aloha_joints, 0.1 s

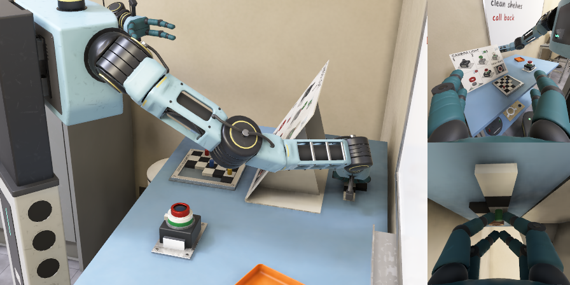R joints 41 39 -27 44 -86 56 17, 649 -365 839, 57 51 -64, -67 75 0, 10, tips 18 -13 131, 19 14 132, -19 8 132, -19 -6 132. L joints 0 42 22 105 129 -95 19, 394 261 1094, 8 -99 -11, -99 -6 -11, 112, tips 19 66 131, 19 -66 131, -19 -66 131, -19 66 131. Torso joints 713. Base. Camera -381 -1243 1568, 50 75 -44, 84 -55 1
[-0.003, 0.738, 0.391, 1.829, 2.252, -1.651, 0.334, 1.00, 0.019, 0.066, 0.131, 0.019, -0.066, 0.131, -0.019, -0.066, 0.131, -0.019, 0.066, 0.131, 0.716, 0.673, -0.467, 0.770, -1.494, 0.984, 0.303, 0.09, 0.018, -0.013, 0.131, 0.019, 0.014, 0.132, -0.019, 0.008, 0.132, -0.019, -0.006, 0.132, 0.713, 0.000, 0.000, 0.000]

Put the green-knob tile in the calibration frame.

[-0.003, 0.738, 0.392, 1.829, 2.252, -1.651, 0.334, 1.00, 0.019, 0.066, 0.131, 0.019, -0.066, 0.131, -0.019, -0.066, 0.131, -0.019, 0.066, 0.131, 0.712, 0.683, -0.468, 0.793, -1.496, 0.985, 0.321, 0.00, 0.018, 0.004, 0.123, 0.019, -0.013, 0.118, -0.019, -0.015, 0.118, -0.019, 0.017, 0.117, 0.713, 0.000, 0.000, 0.000]
